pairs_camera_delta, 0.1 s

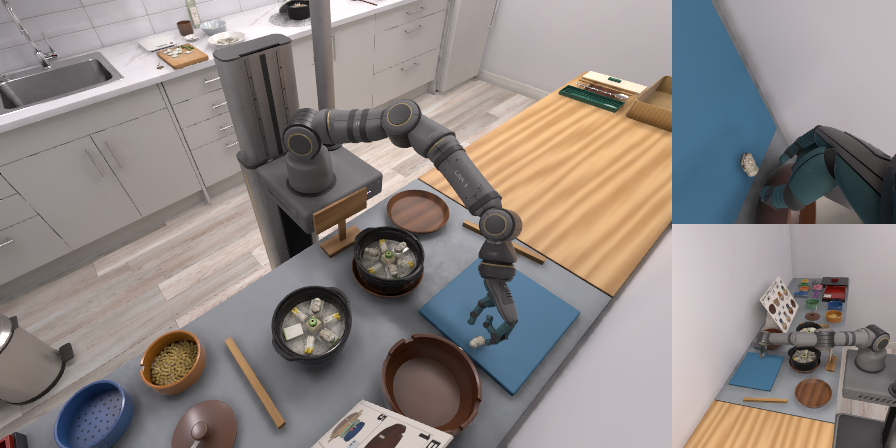R 292 214 687, -41 76 50, 42 65 -64, 22, tips 13 15 105, 13 63 105, 5 37 62. Base. Camera 727, -5 -69 -72

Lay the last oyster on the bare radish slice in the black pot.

position x=+11 y=+13 z=+13 rotation rx=-0.2 ry=-0.3 rz=-0.1 grip=-1 thumb thumb_x=+0 thumb_y=+0 thumb_z=+0 index index_x=+0 index_y=+0 index_z=+0 middle middle_x=+0 middle_y=+0 middle_z=+0 | base forward=+0 left=+0 turn_left=+0.0
